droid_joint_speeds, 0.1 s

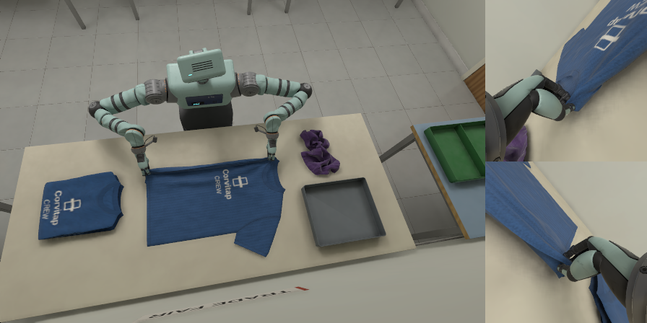R joints 8 77 14 142 74 -87 78, 458 -323 40, 16 0 -99, 99 0 16, 0, tips 15 37 102, 18 51 106, 2 49 105. L joints 14 83 5 143 72 -84 85, 462 301 40, 16 -1 -99, -99 0 -16, 1, tips 14 -36 102, 18 -50 105, 4 -50 105. Torso joints 114. Base. Camera 957 3 1202, -38 12 -92, 16 99 6

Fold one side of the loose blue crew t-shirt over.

[-0.12, -0.10, -0.03, 0.08, -0.14, 0.01, 0.00, 1.00, 0.000, 0.000, 0.000, 0.000, 0.000, 0.000, 0.000, 0.000, 0.000, -0.37, 0.58, -0.02, 0.07, -0.38, 0.52, 0.35, 1.00, 0.000, 0.000, 0.000, 0.000, 0.000, 0.000, 0.000, 0.000, 0.000, 0.010, 0.000, 0.000, 0.00]
